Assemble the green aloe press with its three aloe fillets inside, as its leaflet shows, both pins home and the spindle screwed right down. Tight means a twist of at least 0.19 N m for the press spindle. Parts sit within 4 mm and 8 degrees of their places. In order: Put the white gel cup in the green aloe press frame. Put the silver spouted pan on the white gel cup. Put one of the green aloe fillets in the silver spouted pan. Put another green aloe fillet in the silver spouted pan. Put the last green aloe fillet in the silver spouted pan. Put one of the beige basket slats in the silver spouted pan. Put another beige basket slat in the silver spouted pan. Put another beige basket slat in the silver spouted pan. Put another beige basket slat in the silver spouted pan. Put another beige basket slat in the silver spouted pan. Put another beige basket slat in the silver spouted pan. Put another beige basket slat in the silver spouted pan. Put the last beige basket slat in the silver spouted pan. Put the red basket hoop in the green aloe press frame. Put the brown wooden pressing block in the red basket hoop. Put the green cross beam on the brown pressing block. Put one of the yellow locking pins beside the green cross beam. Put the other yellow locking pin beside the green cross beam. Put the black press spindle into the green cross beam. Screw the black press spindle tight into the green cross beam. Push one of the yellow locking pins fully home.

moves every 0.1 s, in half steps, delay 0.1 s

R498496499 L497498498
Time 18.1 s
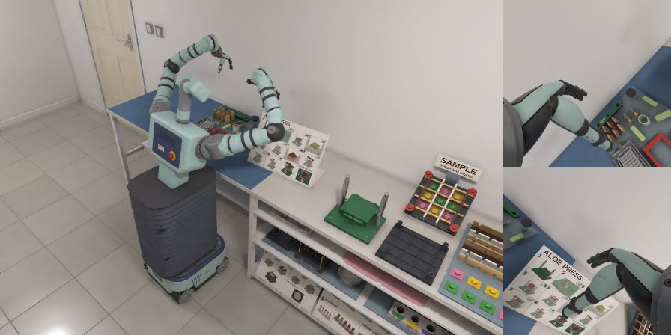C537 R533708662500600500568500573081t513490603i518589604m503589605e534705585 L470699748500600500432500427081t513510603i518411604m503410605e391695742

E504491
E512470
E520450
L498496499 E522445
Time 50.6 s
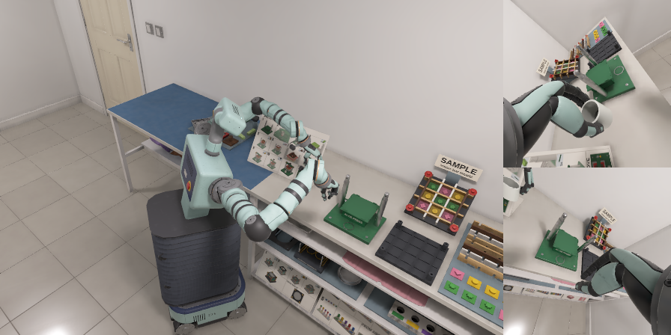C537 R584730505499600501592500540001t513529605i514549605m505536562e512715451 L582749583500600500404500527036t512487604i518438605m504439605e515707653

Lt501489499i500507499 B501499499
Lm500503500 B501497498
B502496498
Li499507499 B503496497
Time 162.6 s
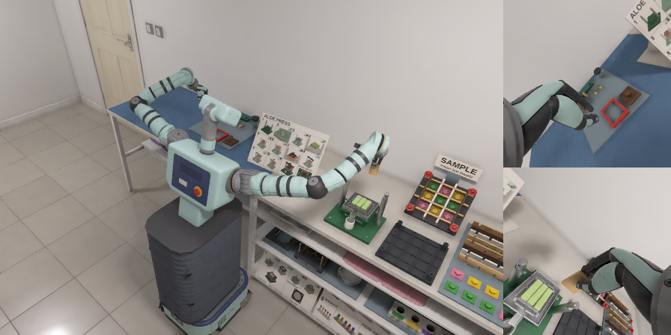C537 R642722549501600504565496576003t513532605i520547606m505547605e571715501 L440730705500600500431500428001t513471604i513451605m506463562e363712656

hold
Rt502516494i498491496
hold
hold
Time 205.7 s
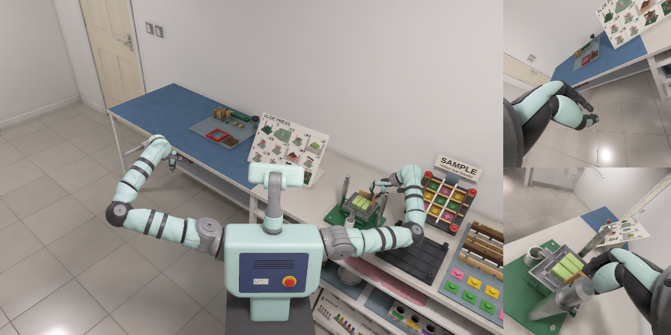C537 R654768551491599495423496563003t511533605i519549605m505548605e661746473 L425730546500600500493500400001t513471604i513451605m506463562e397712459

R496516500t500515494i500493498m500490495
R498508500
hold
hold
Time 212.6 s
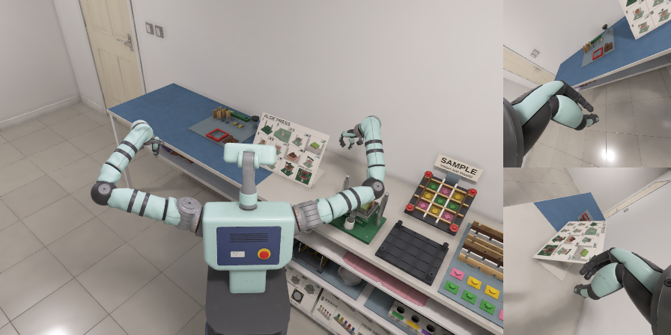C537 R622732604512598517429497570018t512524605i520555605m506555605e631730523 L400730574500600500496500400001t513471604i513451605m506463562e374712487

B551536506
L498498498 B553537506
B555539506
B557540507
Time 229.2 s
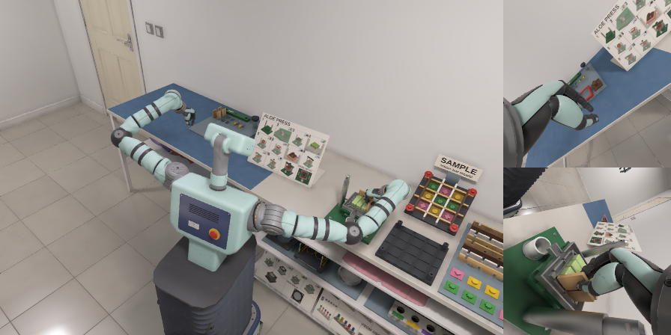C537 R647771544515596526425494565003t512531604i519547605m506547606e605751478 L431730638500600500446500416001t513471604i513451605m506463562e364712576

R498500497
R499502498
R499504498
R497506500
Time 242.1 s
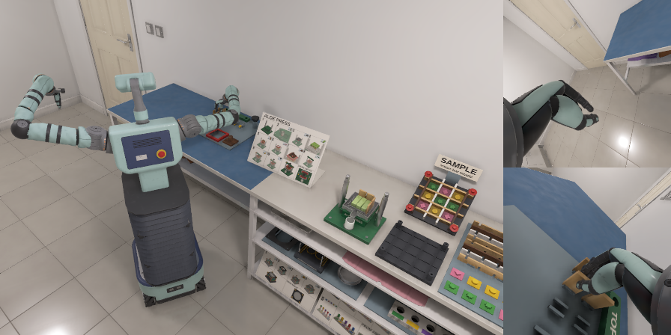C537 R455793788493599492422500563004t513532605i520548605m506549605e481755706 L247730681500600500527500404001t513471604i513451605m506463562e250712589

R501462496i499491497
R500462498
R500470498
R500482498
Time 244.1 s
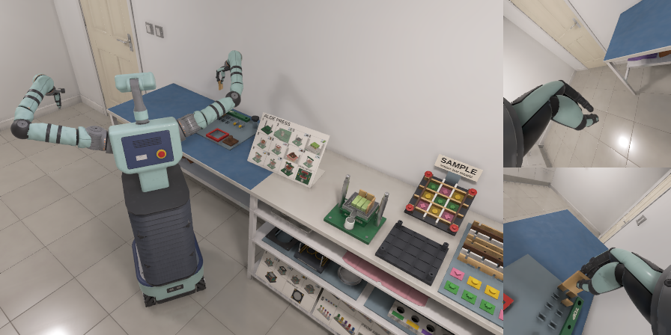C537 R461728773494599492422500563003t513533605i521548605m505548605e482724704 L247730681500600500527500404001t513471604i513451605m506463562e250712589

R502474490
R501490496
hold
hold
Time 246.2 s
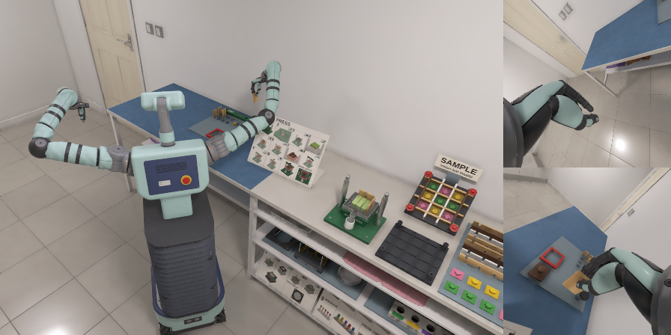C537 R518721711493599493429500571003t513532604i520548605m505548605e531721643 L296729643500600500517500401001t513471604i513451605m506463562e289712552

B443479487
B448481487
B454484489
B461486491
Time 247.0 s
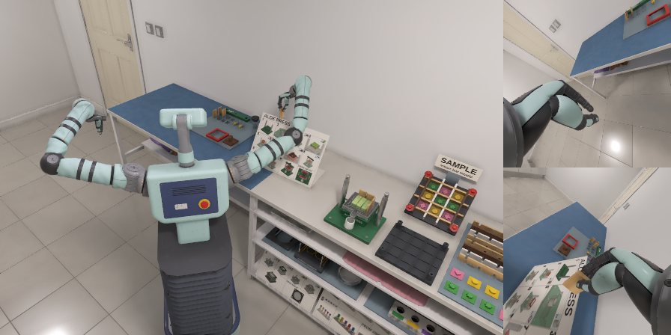C537 R552721669492599493434500575003t513532604i520548605m505548605e559721601 L325729616500600500511500401001t513471604i513451605m506463562e312712526

B495497499
B490494498
B483489495
B475483493
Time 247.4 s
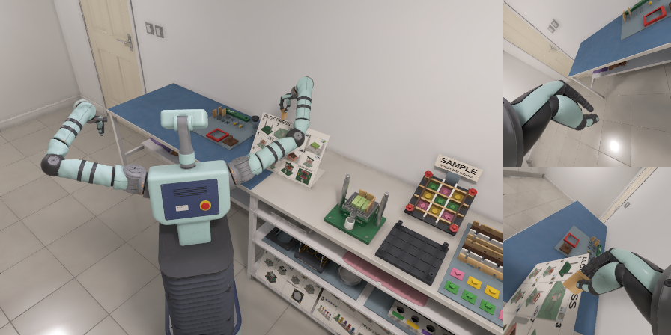C537 R554722667493599492434501575003t513532604i520548605m505548605e562721596 L327731615500600499510499400001t513471604i513451605m506463562e315712523

B467479491
B461475490
B456472488
B451469487
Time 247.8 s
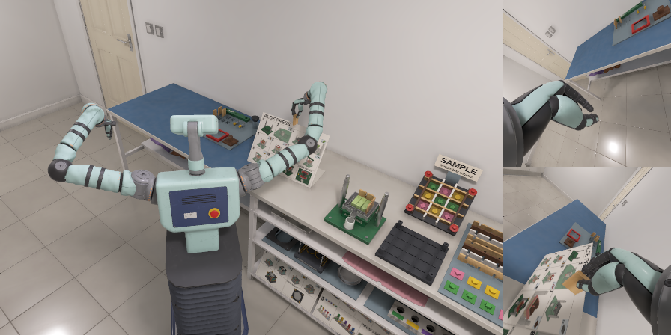C537 R570721650492599493436500577003t513532604i520548605m505548605e576721581 L342729605500600500507500400001t513471604i513451605m506463562e326712514

B447466486
B444464485
B442464484
B442464484
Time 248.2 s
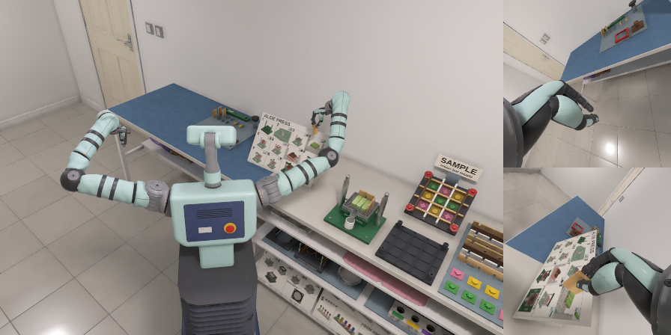C537 R593721625492599493440500580003t513532604i520548605m505548605e597721555 L364730590500600500503500400001t513471604i513451605m506463562e344712500

B443464484
B445465485
B448467486
Rt502516494 B451469487
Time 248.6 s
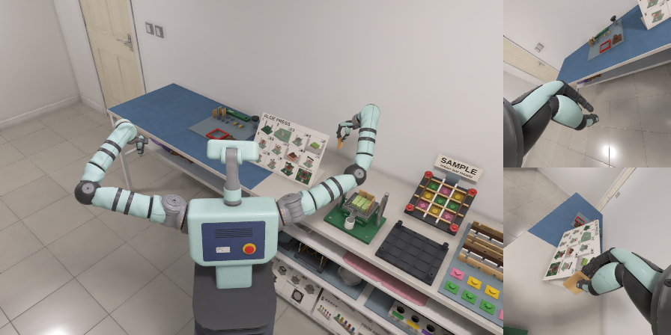C537 R619721596491599494444500583003t513532604i520548605m505548605e618721527 L387729571500600500498500400001t513471604i513451605m506463562e363712483

B456472488
B462476489
B469480491
B476484494
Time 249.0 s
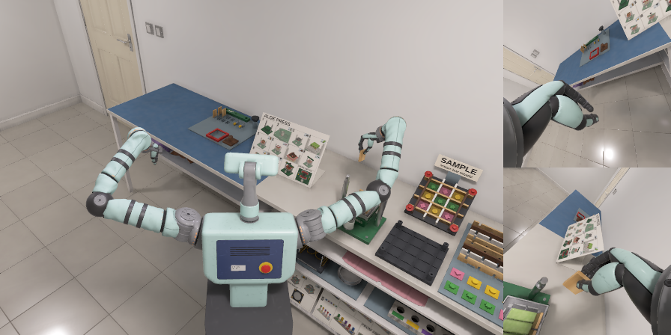C537 R638721572491599495447500585003t512532604i519548605m505548605e634721503 L406729556500600500494500400001t513471604i513451605m506463562e378712469

B483489496
B491495497
hold
hold
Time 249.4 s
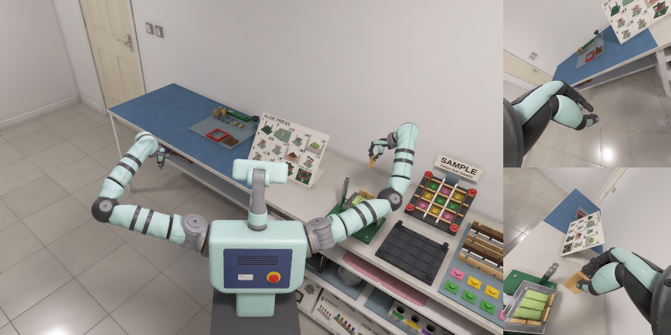C537 R645721563491599495448500586003t512532604i519548605m505548605e640721494 L413729550500600500493500400001t513471604i513451605m506463562e384712464

hold
hold
hold
hold
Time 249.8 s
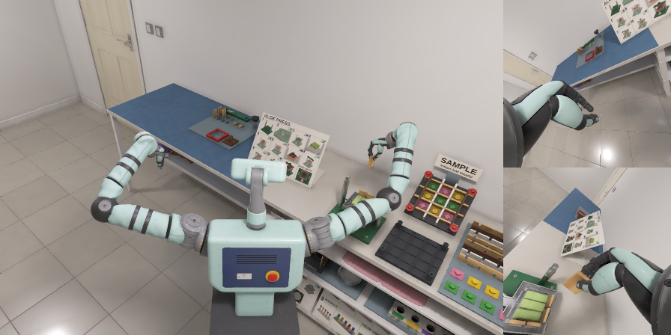C537 R644721563491599494448500586003t512532604i519548605m505548605e640721494 L412730551500600500493500400001t513471604i513451605m506463562e384712463

hold
hold
R494512499500496500500
R490532499500490500500
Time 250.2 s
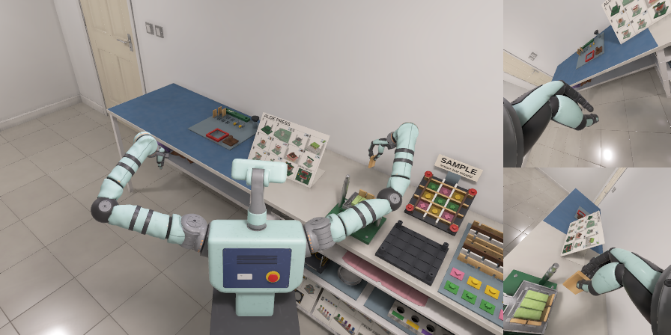C537 R644721563491599494448500586003t512532604i519548605m505548605e640721494 L412730551500600500493500400001t513471604i513451605m506463562e384712464

R486558502502484502500
R482578502502480504500
R478590503502478502500
R476592505502476502500
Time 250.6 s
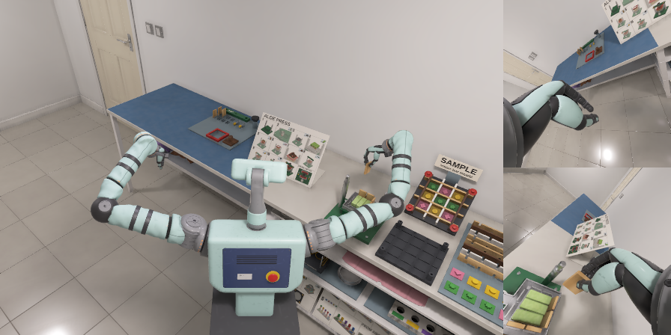C537 R641734564491599494439499579003t512532604i519548605m505548605e642726490 L412730551500600500493500400001t513471604i513451605m506463562e383712463

R478588505502476504500
R482584502502478504500
R488574500
R494564499500496500500
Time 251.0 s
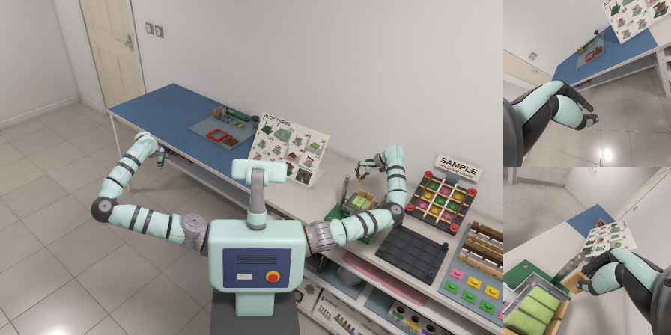C537 R637754566490599495426496567003t513532604i519548605m505548605e644736488 L412730551500600500493500400001t513471604i513451605m506463562e383712464

R498550498
R498534498
R498518496
hold
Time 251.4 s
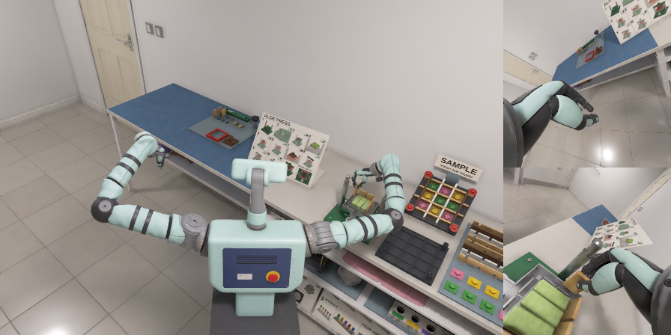C537 R636766566490599494425496566003t513532604i519547605m505548605e645742486 L412729551500600500493500400001t513471604i513451605m506463562e383712463

hold
hold
R503514496500498498500
R505530493
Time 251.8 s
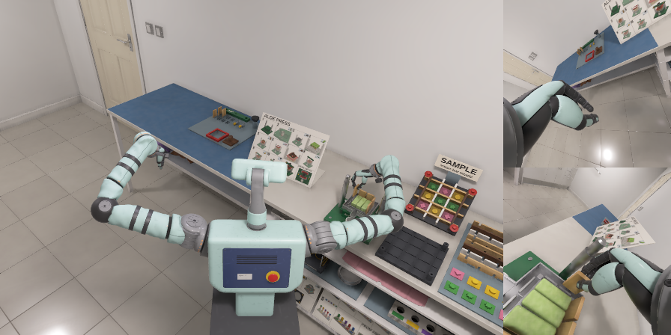C537 R636767566491599494425497566003t513532604i519547605m505548605e645742486 L412730551500600500493500400001t513471604i513451605m506463562e383712463

R503524494498498498500
R501510496
R500504498
R498506498
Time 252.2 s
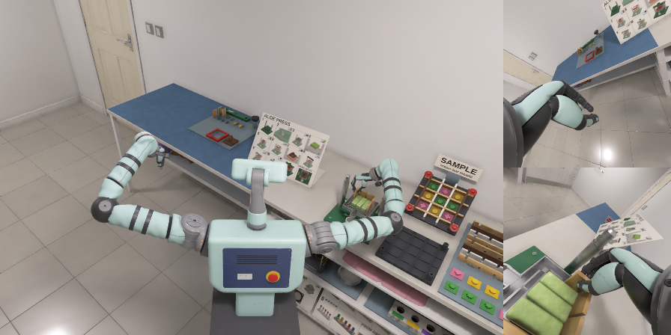C537 R637772565492599493424498565003t513532604i519547605m505548605e645744486 L412730551500600500493500400001t513471604i513451605m506463562e383712463

R499510496
R499512496
hold
hold
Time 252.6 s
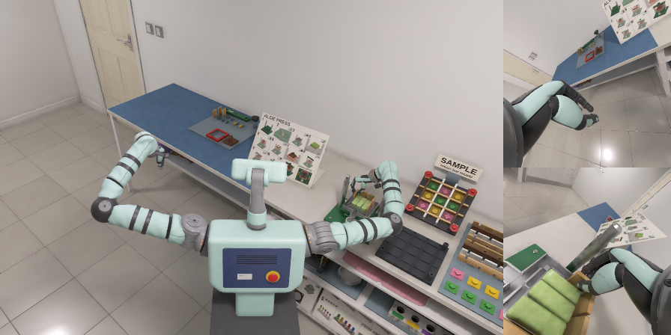C537 R637775565492599493424498565003t513532604i519547605m505548605e645746485 L412730551500600500493500400001t513471604i513451605m506463562e383712463

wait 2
R500498498
Rt501508498i500496499m500496499
Rt499500500i500499500m500499500
Rt500499500i500501500m500501500
Rt500499500i499502500m500502500
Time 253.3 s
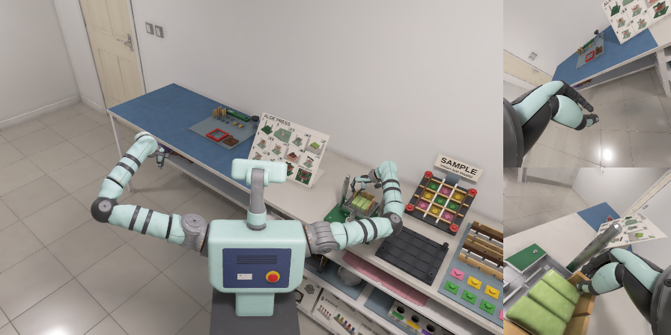C537 R637775565492599493424498565005t512531605i520548605m505548605e645746486 L412730551500600500493500400001t513471604i513451605m506463562e383712463

Rt500499500i500503500m500503500
Rt500498500i500503500m500503500
Rt500494500i500505500m500505500
Rm500503500
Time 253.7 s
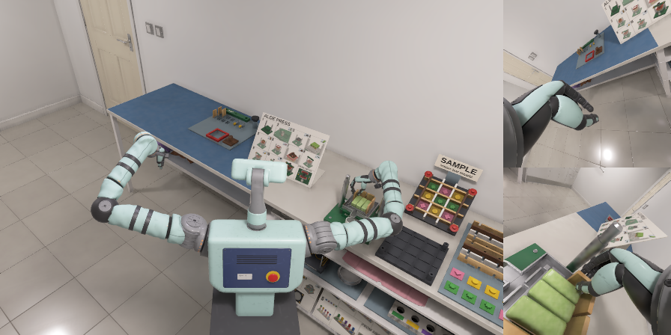C537 R637775565492599493424498565010t512529605i520551605m505552605e645746485 L412730551500600500493500400001t513471604i513451605m506463562e383712464

Rm500502500
hold
Ri501500500
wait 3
R500486498
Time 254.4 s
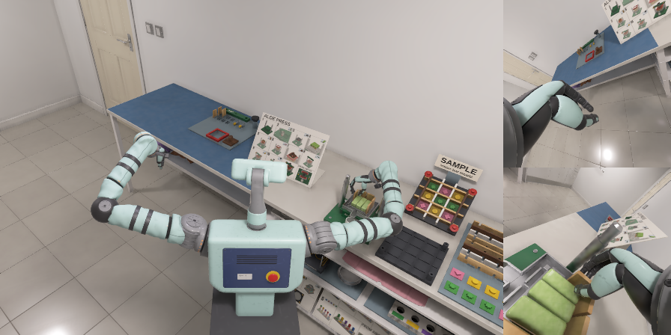C537 R637775565492599493424498565018t512524605i520554605m505554605e645746485 L412730551500600500493500400001t513471604i513451605m506463562e383712463

R500466498
R504442501502504500500
R513422506504506498500
R520406514505510495500
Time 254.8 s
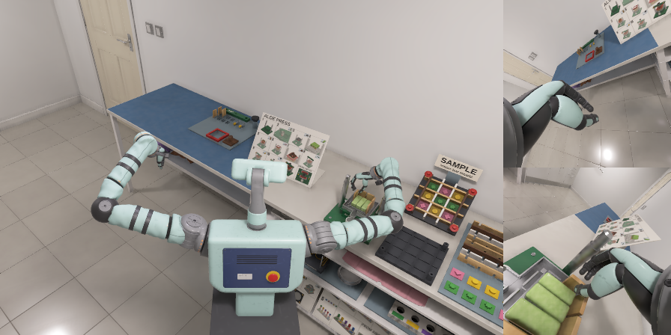C537 R637769566492599494425498566018t512524605i520554605m505554605e645743486 L412730551500600500493500400001t513471604i513451605m506463562e383712463

R527396519505512493500
R529394523507514493500
R529394523507514493500
R525406519505512495500
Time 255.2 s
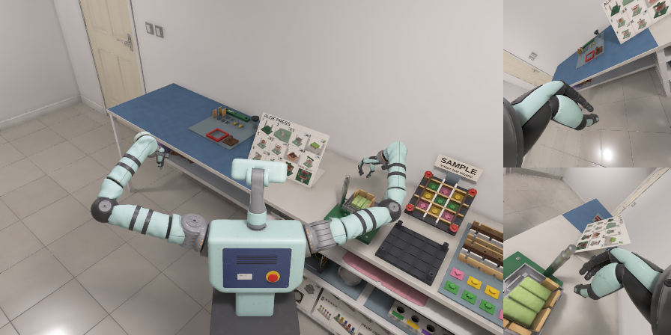C537 R643747570496600498430498572018t512524605i520554605m505554605e642733493 L412730551500600500493500400001t513471604i513451605m506463562e383712463

R518428514505508495500
R511456507503504496500
R504480501
hold
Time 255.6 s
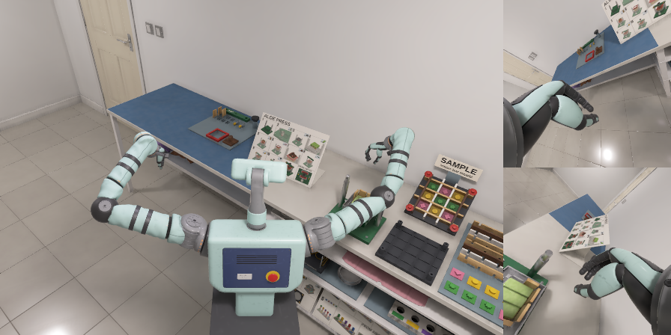C537 R648732573498600501435498576018t512524605i520554605m505554605e637725502 L412730551500600500493500400001t513471604i513451605m506463562e383712463

hold
hold
hold
R498498496
hold
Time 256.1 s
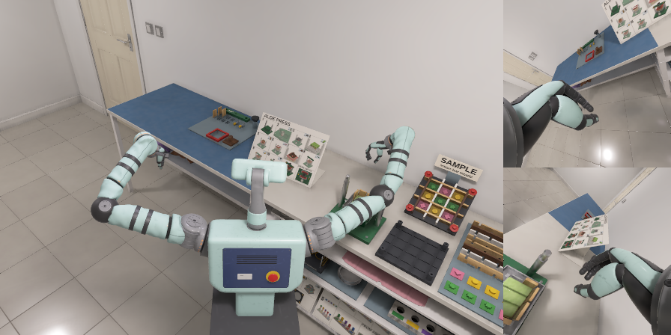C537 R648732574499600501435498576018t512524605i520554605m505554605e636725503 L412730551500600500493500400001t513471604i513451605m506463562e383712463

R499498496
hold
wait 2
B504503501
B510507503
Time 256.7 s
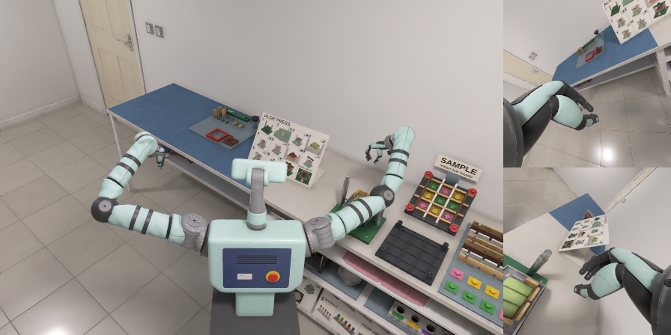C537 R648732573499600501435498576018t512524605i520554605m505554605e637725502 L412730551500600500493500400001t513471604i513451605m506463562e383712463

B518512504
B525517506
B532522508
B538527510
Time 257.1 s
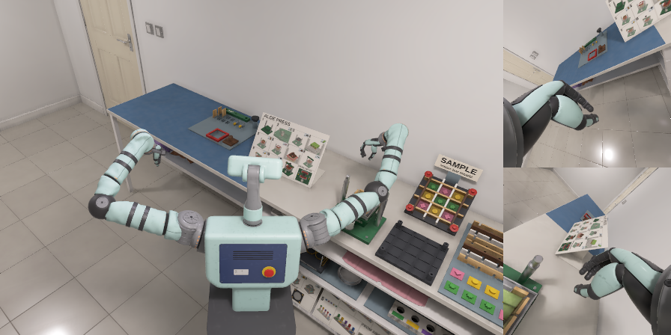C537 R642732582499600501434498575018t512524605i520554605m505554605e630725512 L406729556500600500494500400001t513471604i513451605m506463562e378712469

B543530511
B547533512
B551536513
B554538514
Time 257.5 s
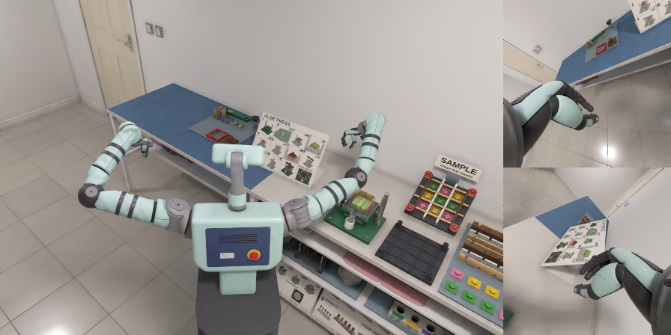C537 R623732605499600501432498573018t512524605i520554605m505554605e615725533 L388729571500600500498500400001t513471604i513451605m506463562e364712483

B556539514
B556539514
B556539514
B554538514
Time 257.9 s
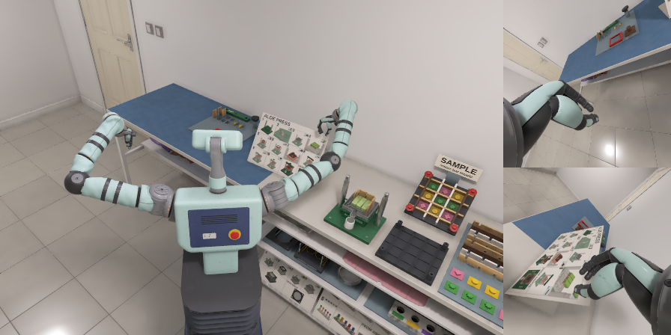C537 R598732633499600501429498570018t512524605i520554605m505554605e593725561 L365730590500600500502500400001t513471604i513451605m506463562e344712500

B552537514
B548534513
B544531511
B539527510
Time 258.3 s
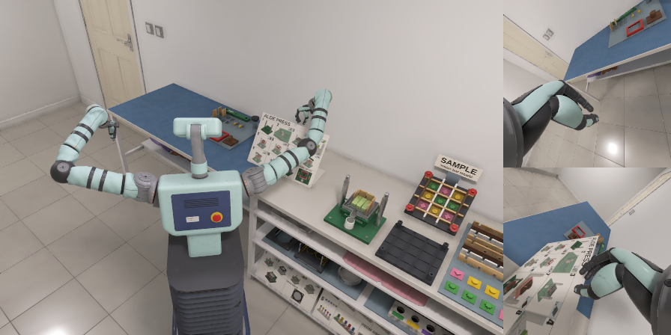C537 R573732659499600501426498567018t512524605i520554605m505554605e571725587 L342730606500600500506500400001t513471604i513451605m506463562e325712515

B533523508
B527518506
B520514505
B512509504
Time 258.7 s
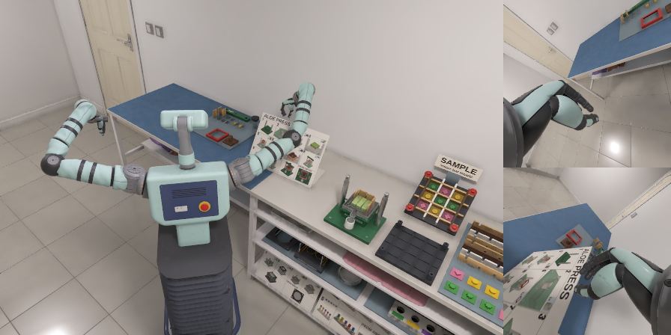C537 R556732675499600501424499565018t512524605i520554605m505554605e557725603 L326730616500600500508500400001t513471604i513451605m506463562e313712525

B505503501
B505502501
B511504503
B519508505
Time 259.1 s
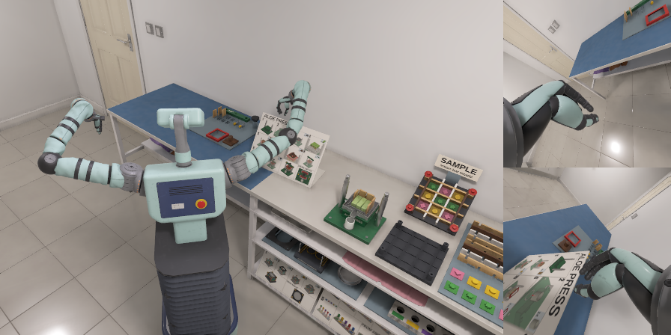C537 R553731679499600501424498564018t512524605i520554605m505554605e553725607 L323729618500600500509500400001t513471604i513451605m506463562e309712527

B528511507
B536514509
B542517511
B548520512
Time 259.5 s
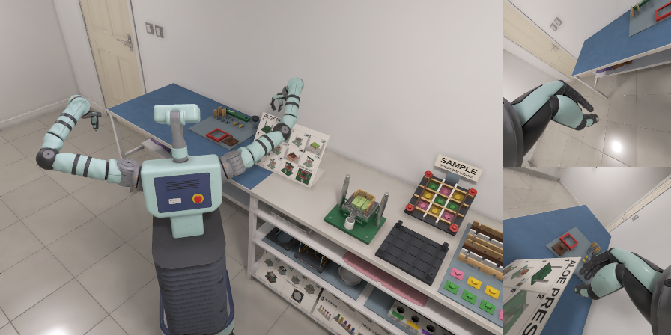C537 R542732692499600501422498563018t512524605i520554605m505554605e544725621 L314730627500600500511500401001t513471604i513451605m506463562e302712536

B553522513
B558524515
B561525516
B563526516
